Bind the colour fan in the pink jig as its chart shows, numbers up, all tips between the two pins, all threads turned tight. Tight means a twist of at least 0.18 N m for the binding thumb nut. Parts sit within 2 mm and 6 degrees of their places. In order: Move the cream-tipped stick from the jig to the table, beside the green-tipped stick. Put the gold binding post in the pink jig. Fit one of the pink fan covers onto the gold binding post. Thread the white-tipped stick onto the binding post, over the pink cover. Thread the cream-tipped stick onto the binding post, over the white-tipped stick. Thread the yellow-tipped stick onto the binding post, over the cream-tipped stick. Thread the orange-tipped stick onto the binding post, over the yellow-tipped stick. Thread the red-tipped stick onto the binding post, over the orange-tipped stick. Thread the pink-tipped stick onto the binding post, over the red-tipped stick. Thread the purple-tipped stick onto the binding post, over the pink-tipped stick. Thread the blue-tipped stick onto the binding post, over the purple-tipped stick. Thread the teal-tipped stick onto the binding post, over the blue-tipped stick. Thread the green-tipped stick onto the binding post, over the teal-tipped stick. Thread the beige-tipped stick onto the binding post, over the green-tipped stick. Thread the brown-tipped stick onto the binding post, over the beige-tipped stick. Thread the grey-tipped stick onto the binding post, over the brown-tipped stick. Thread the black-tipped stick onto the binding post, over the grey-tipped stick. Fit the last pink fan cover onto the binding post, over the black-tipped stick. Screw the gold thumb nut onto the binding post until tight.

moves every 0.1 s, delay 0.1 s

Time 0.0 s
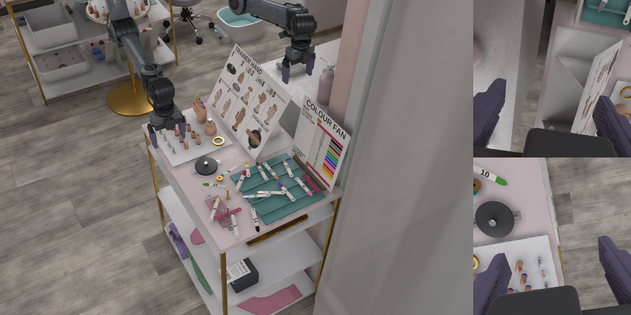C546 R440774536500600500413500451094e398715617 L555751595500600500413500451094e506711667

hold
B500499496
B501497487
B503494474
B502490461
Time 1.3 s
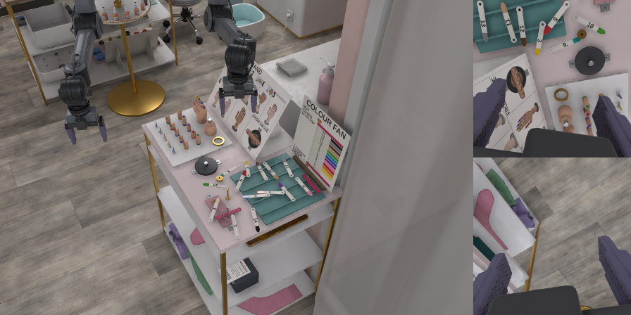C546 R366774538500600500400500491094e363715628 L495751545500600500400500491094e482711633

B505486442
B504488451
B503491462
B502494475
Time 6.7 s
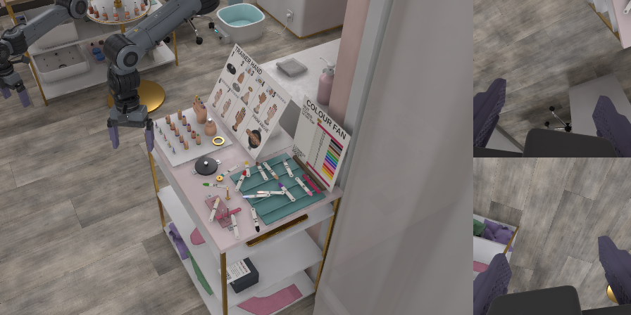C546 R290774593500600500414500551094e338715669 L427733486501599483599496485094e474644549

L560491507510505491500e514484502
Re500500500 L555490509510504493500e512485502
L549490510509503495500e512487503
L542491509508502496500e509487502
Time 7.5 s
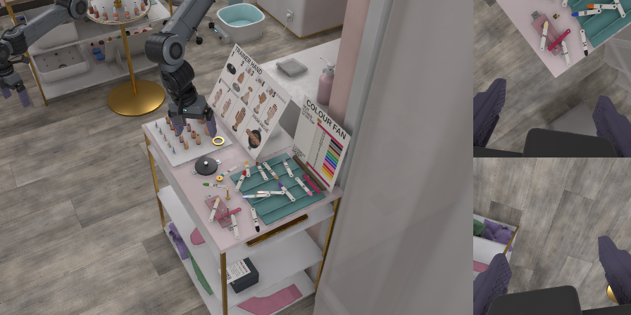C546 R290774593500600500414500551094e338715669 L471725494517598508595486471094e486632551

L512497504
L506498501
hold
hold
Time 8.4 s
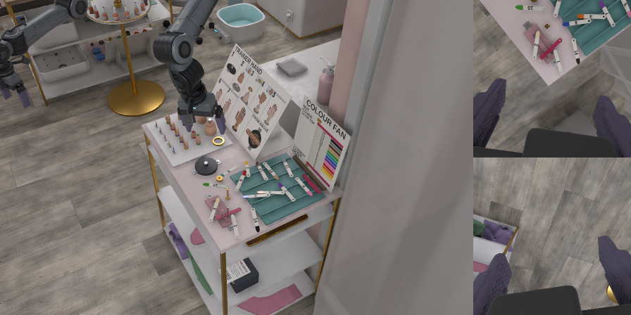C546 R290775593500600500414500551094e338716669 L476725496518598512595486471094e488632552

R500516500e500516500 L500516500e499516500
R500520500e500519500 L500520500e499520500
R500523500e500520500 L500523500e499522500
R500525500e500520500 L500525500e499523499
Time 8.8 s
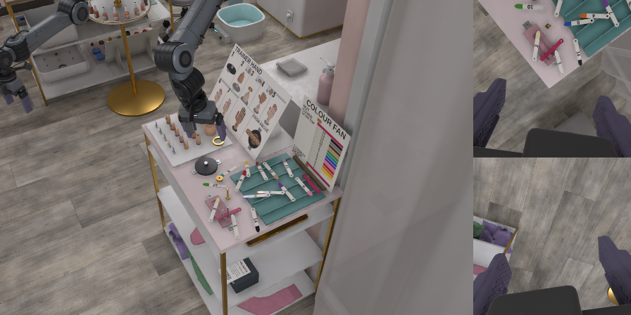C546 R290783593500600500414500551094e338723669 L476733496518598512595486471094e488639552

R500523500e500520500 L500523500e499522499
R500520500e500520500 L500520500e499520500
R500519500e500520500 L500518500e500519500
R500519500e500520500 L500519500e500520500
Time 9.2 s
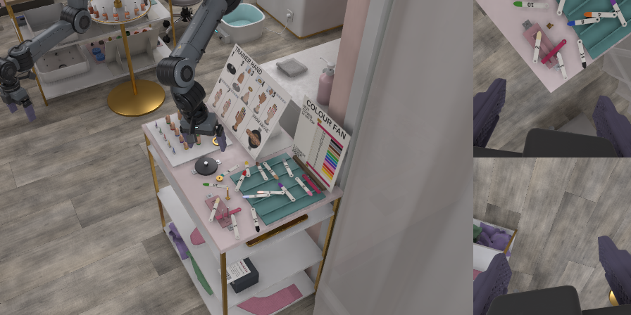C546 R290793593500600500414500551094e338732669 L476743496518598512595486471094e487649551

R500520501e500520500 L500520501e499520500
R500519500e500520500 L500519501e499520500
R500520500e500520500 L500520500e499520500
R500520500e500520500 L500520499500500500500e499520500
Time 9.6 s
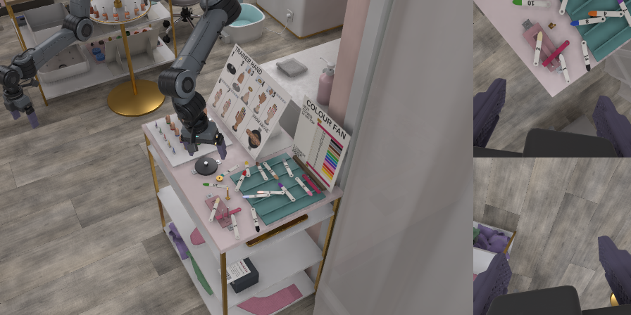C546 R290802593500600500414500551094e338741669 L476752496518598512595486471094e487658551

R501521500e500520500 L500520500e499520500
R500520500e500520500 L500519500e500520500
R500519500e500520500 L500519500e500520500
R500520500e500520500 L500520500e500520500
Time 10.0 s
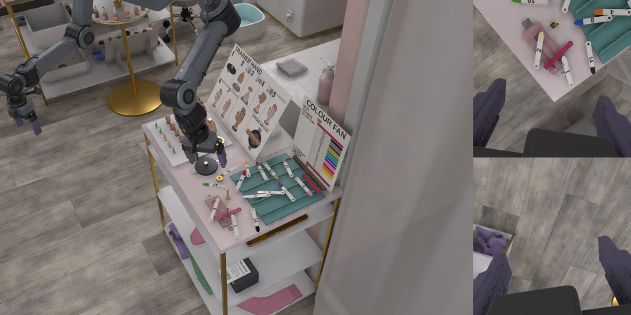C546 R290811593500600500414500551094e338750669 L476761496518598512595486471094e487667551

R500520500e500520500 L500520500e500520500
R500521500e500520500 L500521500e500521500
R500519500e500520500 L500520500e500520500
R500520500e500520500 L500520500e500520500
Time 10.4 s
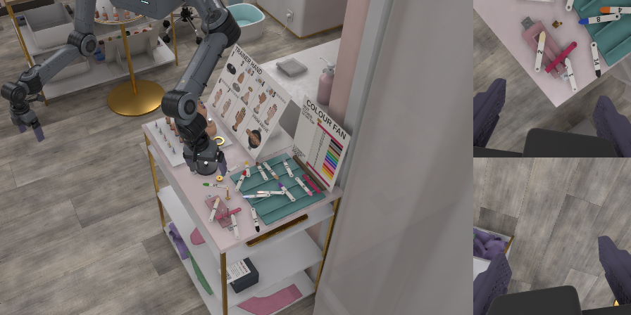C546 R290820593500600500414500551094e338759669 L476770496518598512595486471094e487676551

R500519500e500520500 L500519500e500519500
R500519500e500520500 L500520500e500520500
R500520500e500520500 L500520500e500520500
R500520500e500520500 L500519500e500520500
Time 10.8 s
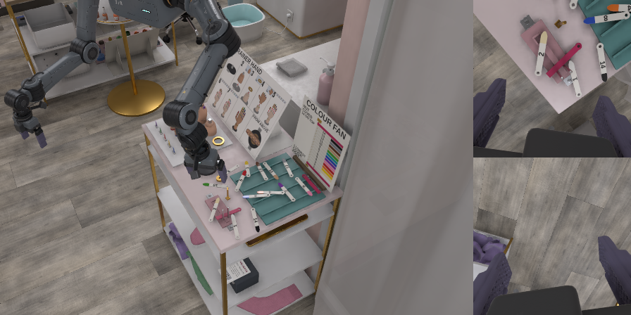C546 R290829593500600500414500551094e338768669 L476779496518598512595486471094e487685551

R500520500e500520500 L500520500e500520500
R500520500e500520500 L500521500e500520500
R500520500e500520500 L500520501e500520500
R500520500e500520500 L500519500e500520500
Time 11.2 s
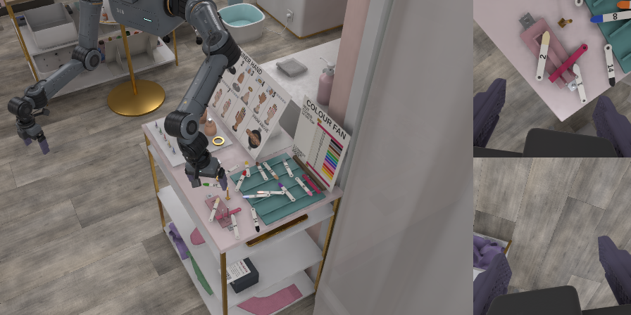C546 R290838593500600500414500551094e338777669 L476788496518598512595486471094e487694551

R500520500e500520500 L500519500e500520500
R500519500e500520500 L500519500e500520500
R500517500e500520500 L500517500e500519500
R500514500e500520500 L500514500e500517500
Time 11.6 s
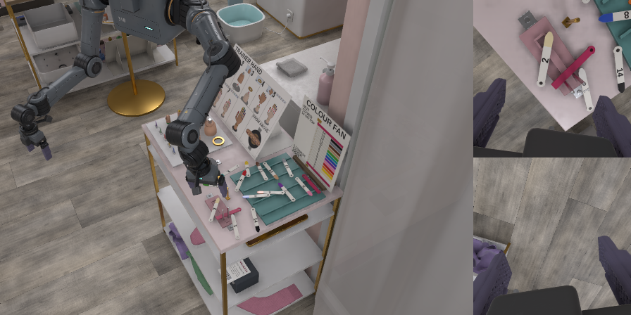C546 R290847593500600500414500551094e338786669 L476797496518598512595486470094e487703551

R500510500e500515500 L500510500e500512500
R500505500e500507500 L501506500e500506500
hold
hold
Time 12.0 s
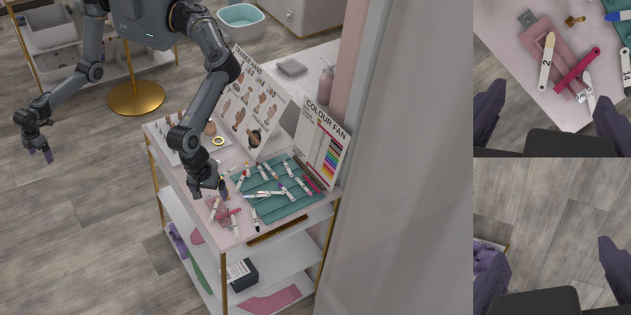C546 R290851593500600500414500551094e338792669 L476801496518598512595486471094e488708552

hold
R500501500
hold
L500500500500500500460
L499500500500500500460
L499500500500500500460
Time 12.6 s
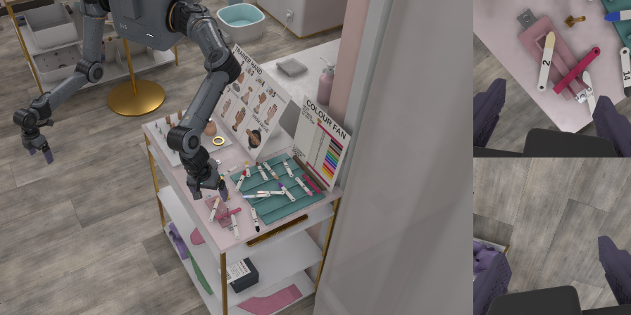C546 R290851593500600500414500551094e338792669 L476801496518598512595486471094e488708552

L500501500500500500460
L501501500500500500460
L500500500500500500464
L500500500
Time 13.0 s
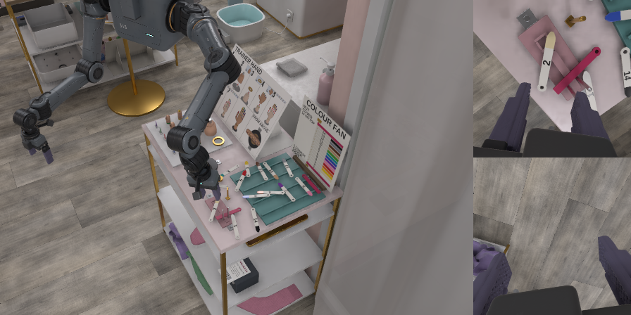C546 R290851593500600500414500551094e338792669 L476801496518598512595486471038e488708552

hold
L500502500
L500507500
L500515500
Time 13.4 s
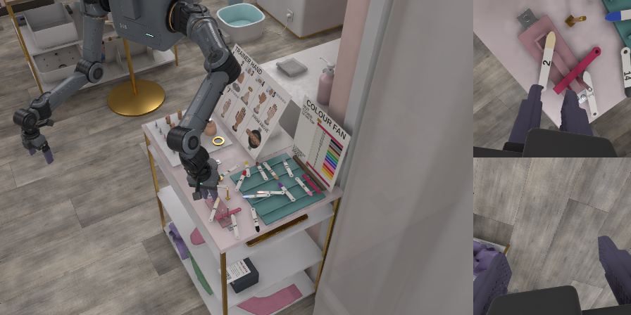C546 R290851593500600500414500551094e338792669 L476802496518598512595486471023e488708552

L500528500
L500536501
L500532501
L500521500
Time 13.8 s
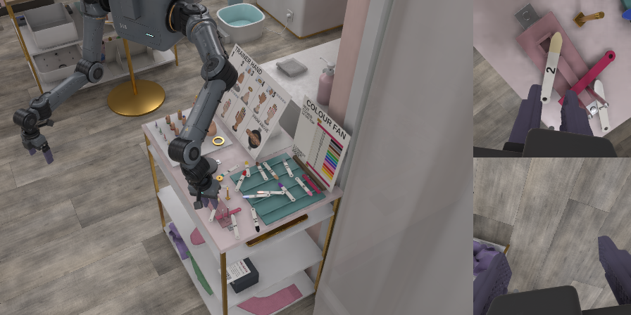C546 R290851593500600500414500551094e338792669 L476815496518598512595486471023e485714551

L500509499
hold
hold
L501507501500501500500
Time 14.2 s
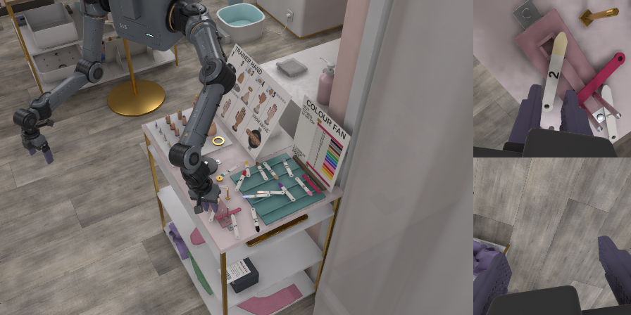C546 R290851593500600500414500551094e338792669 L476818496518598512595486471023e483717550

L502514503
L503515504
L502512503
L502508501
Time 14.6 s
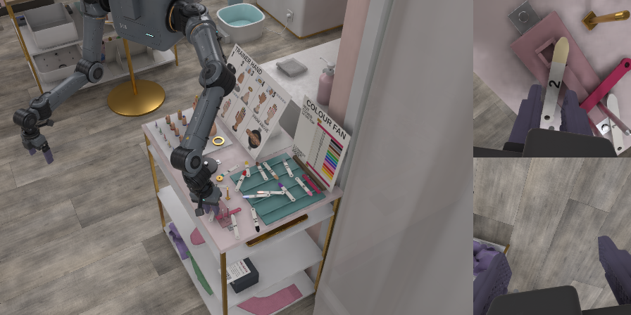C546 R290852593500600500414500551094e338792669 L477824497518598512594486470023e483720550

L501505500
hold
hold
L500501500500500500476
hold
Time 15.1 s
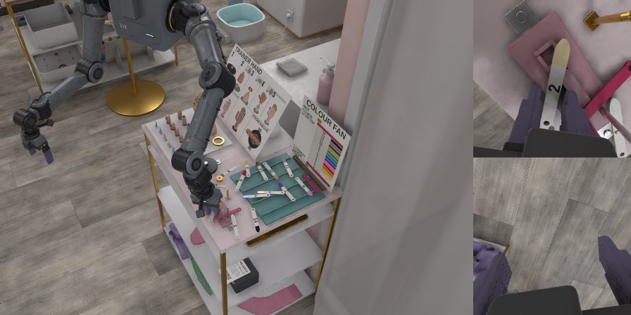C546 R290852593500600500414500551094e338792669 L478826497518598512594486470023e483721550

hold
hold
hold
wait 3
L497495505501507502500
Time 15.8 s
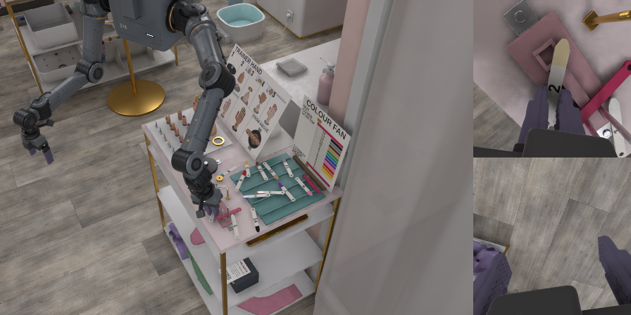C546 R290852593500600500414500551094e338792669 L478826497518598512594486470013e483721550

L494491511502516503500
L492493516503526505500
L490498520504535507500
L488500523504539507500
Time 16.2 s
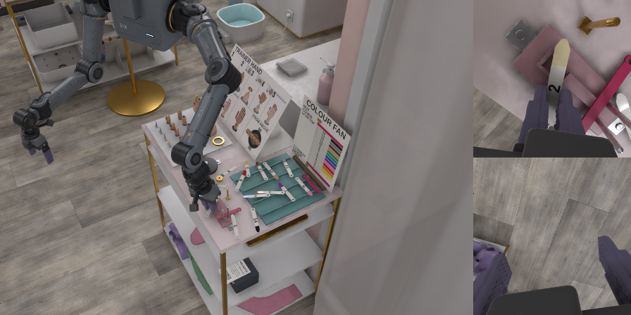C546 R290852593500600500414500551094e338792669 L475823502517598510585491448013e489717552

L487500524504539507500
L487500524503539507500
L487500523502540507500e521499510
L487499523502540506500e519503511
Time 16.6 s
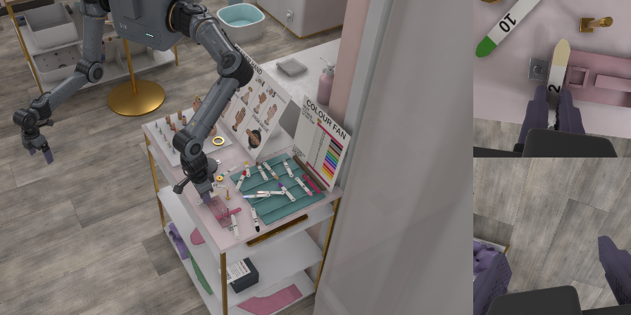C546 R290851593500600500414500551094e338792669 L470823512511599507540502408013e499713556

L488500524502540505500e517503510
Re500501500 L487500523501540505500e515499509
L488499523500540505500e514498509
L488500523500538505500e512498509
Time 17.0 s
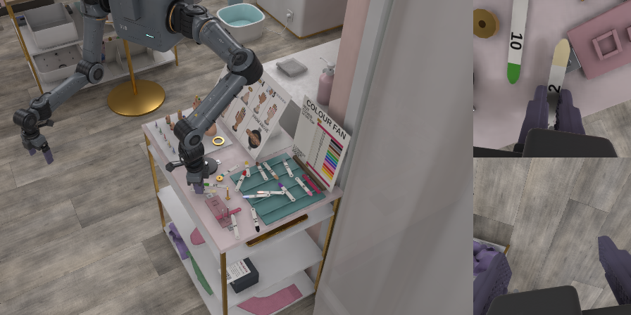C546 R290852593500600500414500551094e338793669 L464823522506600503478504403013e507714561

L489503522500535504500e509500506
L491507515499526503500
L495511508499516502500
L498511504500507501500
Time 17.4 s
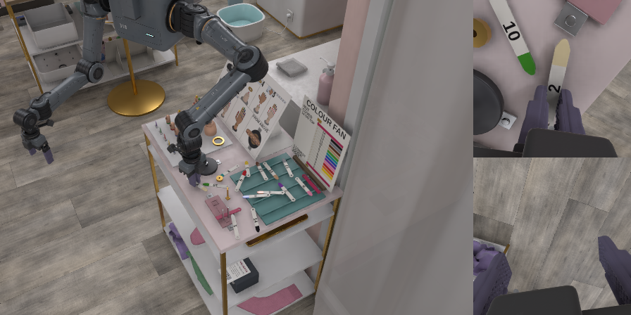C546 R290852593500600500414500551094e338792669 L459824531501600500433501426013e510714563

L499507501500502500511
L500503500
hold
hold
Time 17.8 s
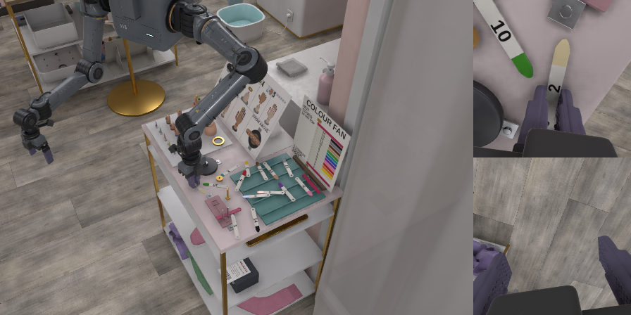C546 R290851593500600500414500551094e338792669 L458828532500600500428500431020e510715563

hold
hold
L501494499500492500506
L503489498500482500500
